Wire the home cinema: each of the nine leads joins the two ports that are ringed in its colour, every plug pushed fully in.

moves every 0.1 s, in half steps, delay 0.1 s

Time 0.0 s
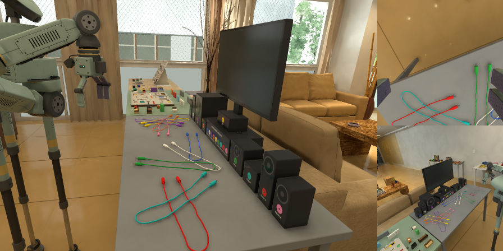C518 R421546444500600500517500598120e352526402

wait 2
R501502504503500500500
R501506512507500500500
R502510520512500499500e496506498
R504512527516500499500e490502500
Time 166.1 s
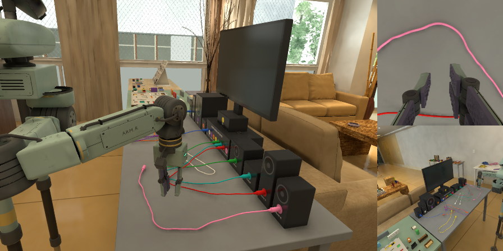C518 R483601404502600505402501520026e408557347

R431524507501474502500e451520493
R456520504502484503500e469518495
R478512503502492503500
hold
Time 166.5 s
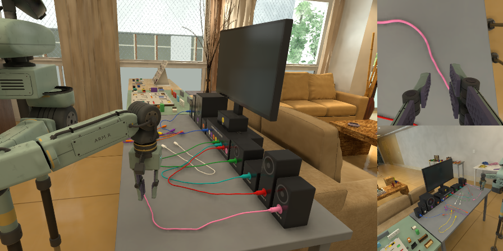C518 R470605405501600506400501504026e401561345

R500500500498498501500
hold
R500500500500500500500
B500503500
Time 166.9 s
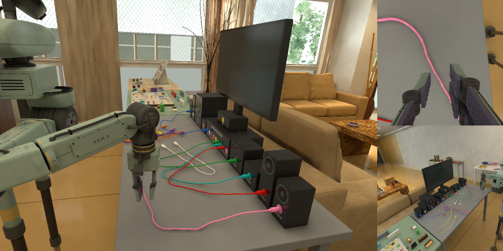C518 R469606405500600506400500503026e400561345

B500508500
B500514500
B500520500
B500525500
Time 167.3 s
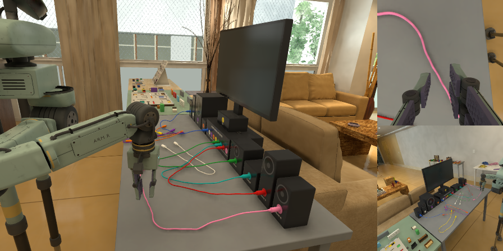C518 R469606408500600506400500503026e400561349

B500530500
B500534500
B500536500
B500539499
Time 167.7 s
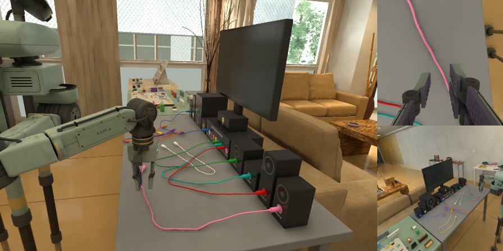C518 R465606423500600506400500503026e396561365

B500541499
B501542500
B501541500
B500540500
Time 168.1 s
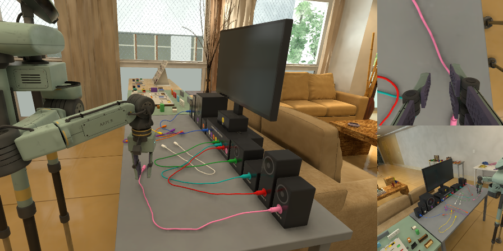C518 R461606440500600506400500503026e392561382

B500539500
B500536500
B500532499
B500527499
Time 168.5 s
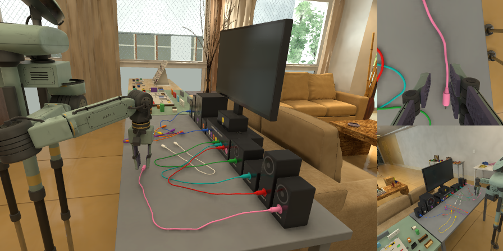C518 R458606456500600506400500503026e388561398

B500523500
B500519500
B500513500
B500507500
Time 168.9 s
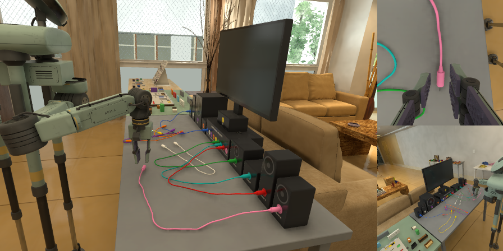C518 R456606465500600506400500503026e386561406

hold
hold
hold
hold
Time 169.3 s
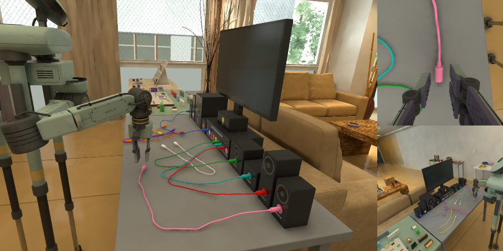C518 R455606466500600506400500503026e386561406

hold
R500516500500502500500
R503532500
R503544500500502500500
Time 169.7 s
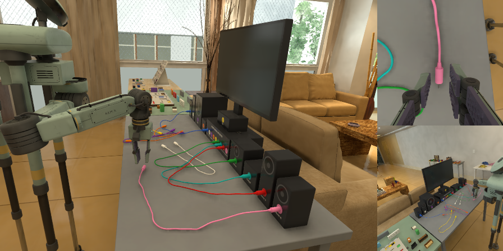C518 R456609466500600506400500504026e386563406

R501546502500502500500
R500538500
R500526500
R500512500
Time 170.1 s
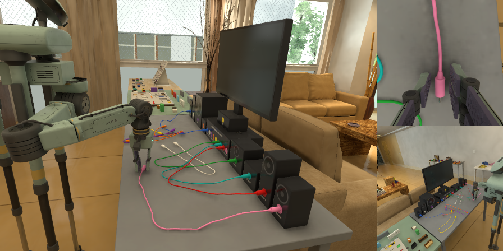C518 R456618466500600506400500505026e385568406

hold
R500504500500500500475
hold
hold
hold
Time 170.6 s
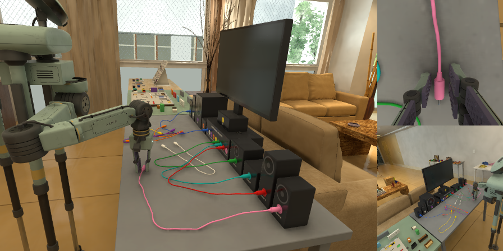C518 R455618466500600506400499505019e386568406

hold
hold
hold
hold
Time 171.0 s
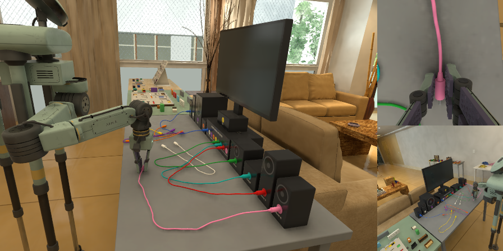C518 R455618466500600506400500505013e386568406

hold
hold
R503484500e502486499
R506460501502502499500e504474499
R517434507500510500500e526460502
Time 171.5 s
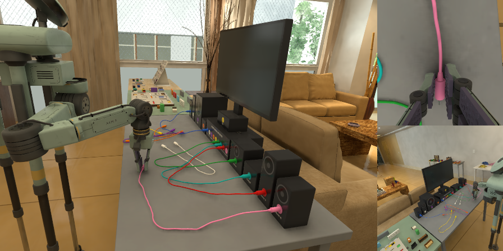C518 R456614466500600506400500506013e386565406

R538424515500522500500
R573446532500540500500
R604476544500556500500e607460528
R618494549500564500500e616462541
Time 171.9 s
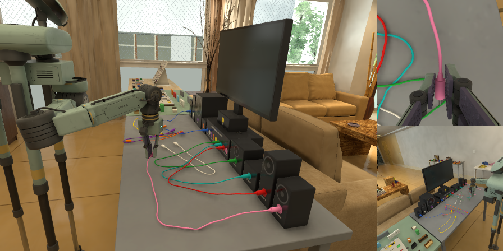C518 R471602472501600506406499533013e403556410

R619498548499566498500
R622498549499568498500
R620500550499568498500e602482563
R620500550500566497500e594482568
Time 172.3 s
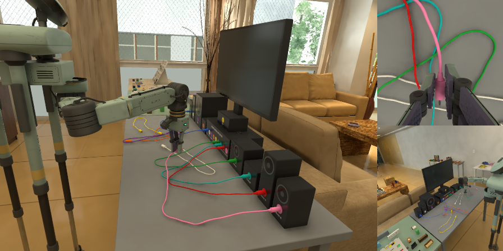C518 R496602483503600504433499574013e427551422

R620500550499566496500e593488577
R611506544498558497500e580492576
R600514538499546498500e569500574
R584524529500530497500e552508561
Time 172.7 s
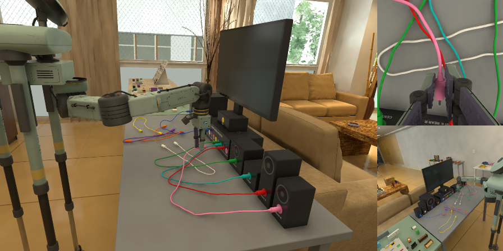C518 R521603492504600502470500595013e445549439

R564532519500516497500
R549526510
R536518506
R521508502
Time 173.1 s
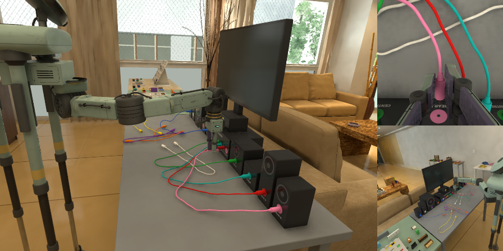C518 R532608495505600502476499597013e452552447

hold
R500500500
hold
R503502500
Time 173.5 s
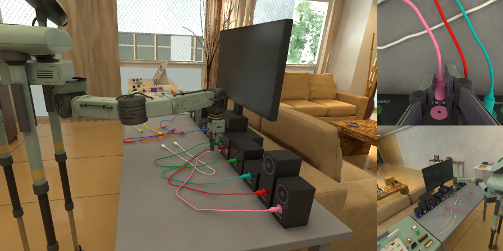C518 R533608496505600502476500597013e452552448

R508502501
R515502504
R519500506
R518500505
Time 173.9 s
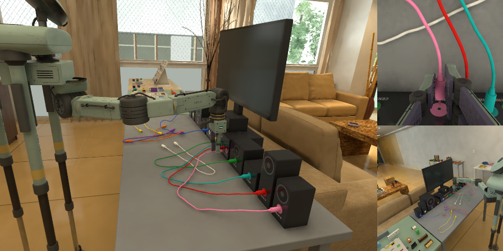C518 R536608496505600502476500597013e454553451

R518500505499500498500
R521500505
R523500506
R523500506
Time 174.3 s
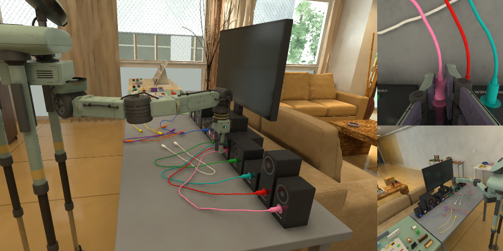C518 R539608497504600501476500597013e456553455

R521500505
hold
hold
R507500503
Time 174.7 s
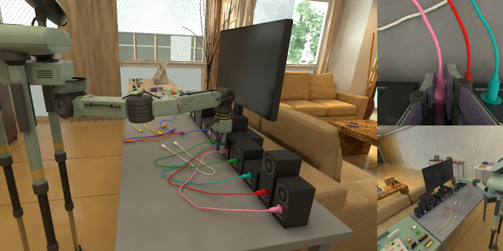C518 R540608497503600501476500597013e457553457

R501500502502500496514
R500500500
hold
hold
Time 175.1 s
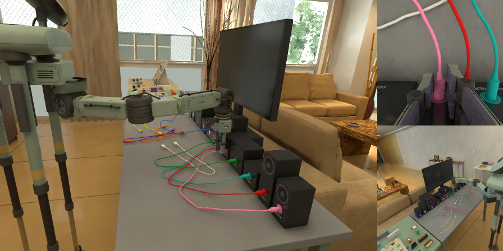C518 R540608497505600502476500597025e457554455

hold
hold
R498498501
R494484499e498486497
R486468500e489476488
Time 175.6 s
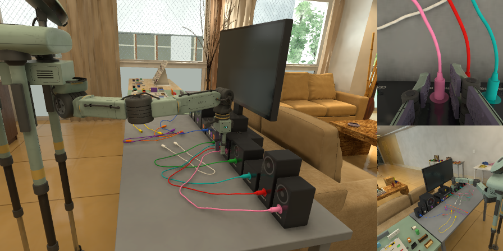C518 R540608497505600502476500597027e457554455

R461460510
R435462526
R413478539498498501500
R398494550500496503500e472488461
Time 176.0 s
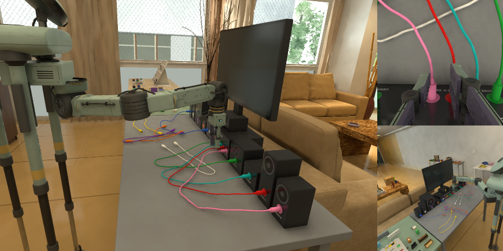C518 R532601500505600501476500597027e453549450

R391500554e474486467
R388500556501498504500
R389502558501496504500
R388502559
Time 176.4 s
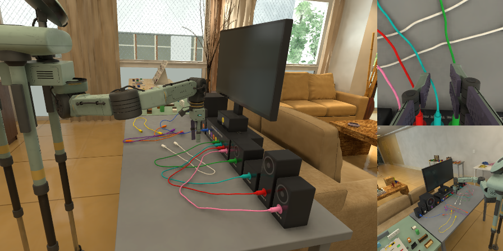C518 R509600511505600501474500597027e447546442

R390500555501498504500e495490496
R388500556501498504500e500486503
R391502557500496503500e505486511
R388502559501496504500e511488519
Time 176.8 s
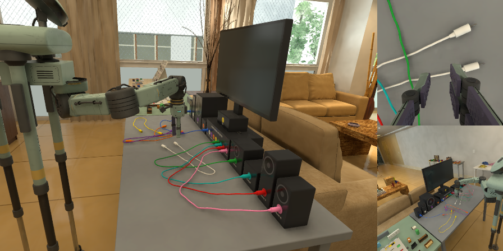C518 R482600525504600501472500596027e446544441

R390500555501498504500
R390500555501498504500
R388500556500496503500
R391502557500496503500e528480554
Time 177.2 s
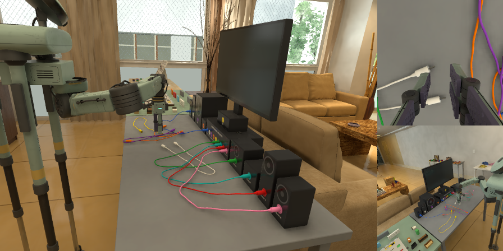C518 R458600537502600500470500595027e450541448

R394508555e530480560
R397514552501498504500e531486569
R410522546e529492570
R424530538501498502500
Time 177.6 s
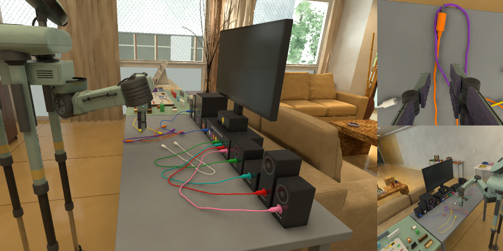C518 R438601547501600500468501595027e455537459

R445528529501498502500
R467520519
R484510509
hold
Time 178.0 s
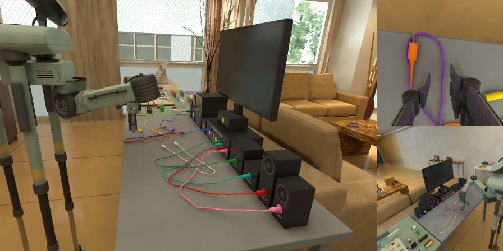C518 R426607553501600500467501594027e460537470

hold
hold
R501514502
R500530503
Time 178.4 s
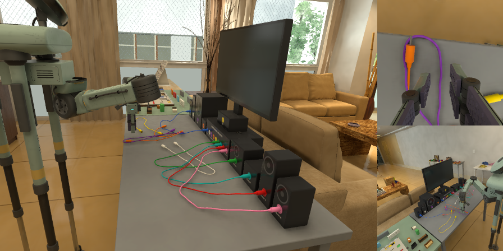C518 R425608554500600500467500594027e460538471

R498540501
R500540500
R500534500
R500522500e501502502
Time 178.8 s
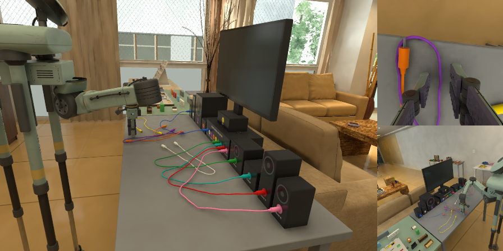C518 R425615554500600500467500594027e461541472

R500510500e500498500
hold
R500504500500500500473
hold
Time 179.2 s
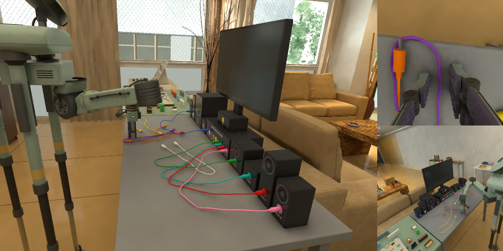C518 R425618554500600500467500594027e462542472

hold
hold
R500504500
hold
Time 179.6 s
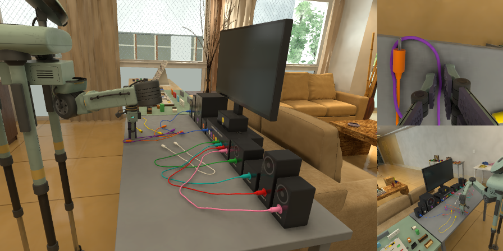C518 R425618554500600500467500594004e462542473

hold
hold
hold
hold
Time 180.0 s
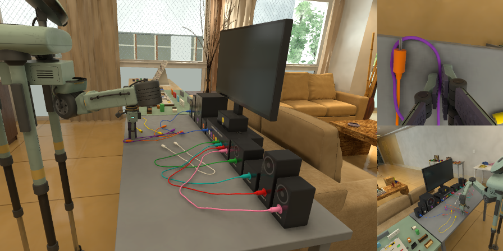C518 R425618554500600500467500594004e462542473

R504484502500496497500
R511460505501494494500
R517432507503492490500
R522412511506488488500
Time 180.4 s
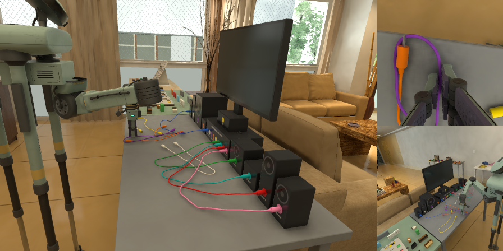C518 R427612555503600501464500593004e460538472

R525402512505486487500e481452487
R525394512505486487500e478450486
R525394512507486485500e479458488
R526392513507484485500e483466490
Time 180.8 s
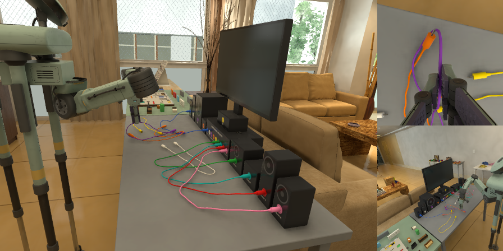C518 R431593557511599506456500590004e457531469

R526392513507484485500e484468491
R526390513508486487500e484470494
R526390513508486487500e485472496
R526396513508486487500e487476499
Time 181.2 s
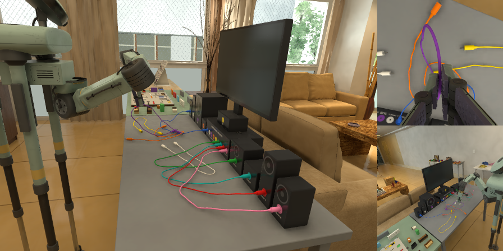C518 R437570560520597513446500584004e453524467

R528394515510486486500e488478501
R526392513510486486500e488476504
R526390513510484486500e489478505
R526390513511484488500e491478509
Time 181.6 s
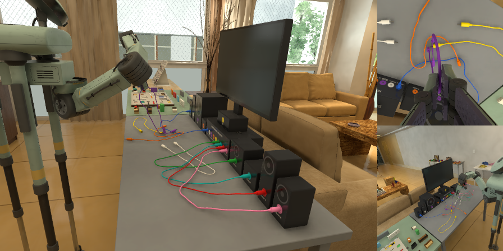C518 R443544563528593524436500577004e450518467

R526392513511486488500e491478511
R526394513511486488500e489476512
R526392513512486486500e490478514
R525394504514488488500e490478510
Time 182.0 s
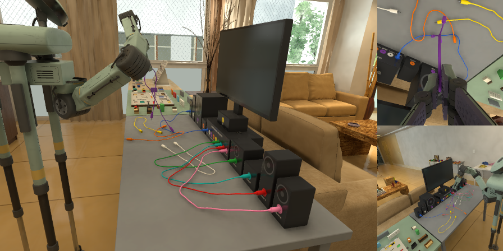C518 R448523565532589533429500570004e449514469

R515410472510494490500e485486486
R507432437509500491500e482498461
R497464409505508494500e482512439
R491494396500512497500e477520426
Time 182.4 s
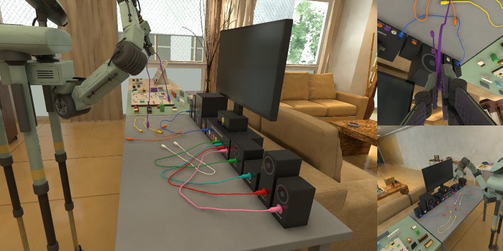C518 R451503557537583542426500567004e445512463

R486510393500514500500e456514406
R483512392498516501500e435508397
R482512388498518501500e423510397
R484514389498516501500e414514402
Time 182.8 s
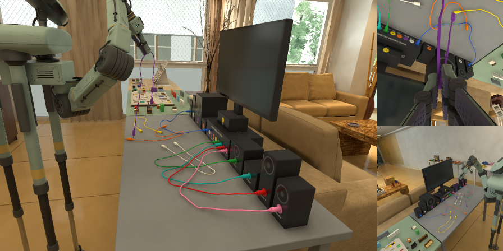C518 R448504533543582538433500575004e432515442

R488520392498516504500e406518407
R491528394496518505500e393520414
R500544400493522507500e393524424
R506560408492524510500e396524439
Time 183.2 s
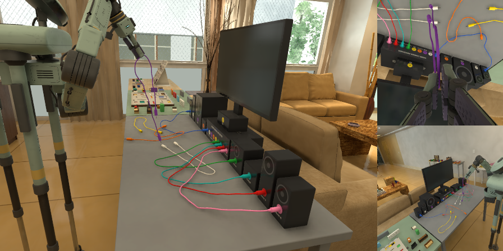C518 R445509510546583531444500583004e411520423

R514572415492524513500e415530452
R517574422493524515500e418526462
R518578421493524515500e429530469
R517578422493522515500e431528475
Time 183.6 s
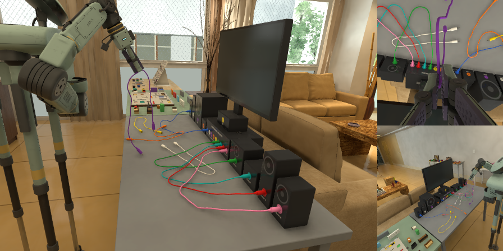C518 R448525492542589519460500591004e393527414

R518578421493518515500e432524479
R518576424493516515500e431516485
R517578422495514513500e437516490
R517576422496512515500e459526490
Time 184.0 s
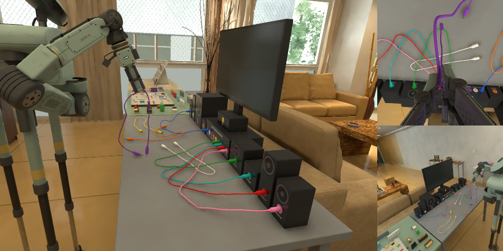C518 R452540477535593511471500596004e382531411

R517574422496508515500e464520494
R518576421494506516500e464508498
R518574421494502516500e478514496
R517576420494500516500e494530492
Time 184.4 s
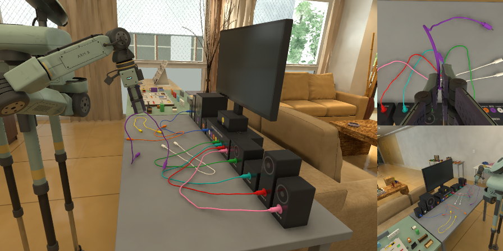C518 R455557460524597506477499597004e373535410

R518574421494500516500e500526493
R518576421494500516500e493500500
R518572421495500513500e496496501
R518570421495502511500e505514497
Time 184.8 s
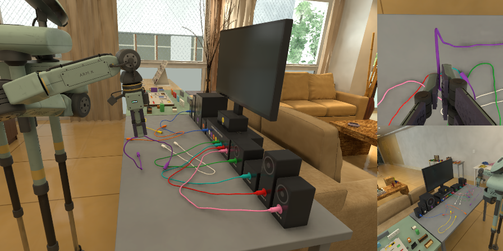C518 R459576441510599503477499597004e371539409

R520574420495500511500e511530492
R521574419496500508500e514532492
R521570419496500505500e513530494
R521570419496500505500e515532494
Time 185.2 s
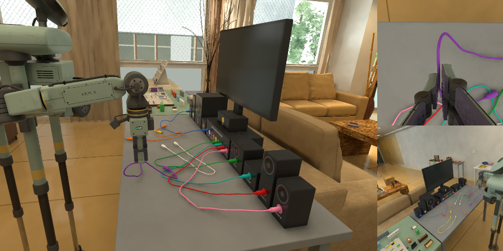C518 R463592423502600502477499597004e374546407

R521570419e518536495
R523568418e517534496
R521564422
R520560427
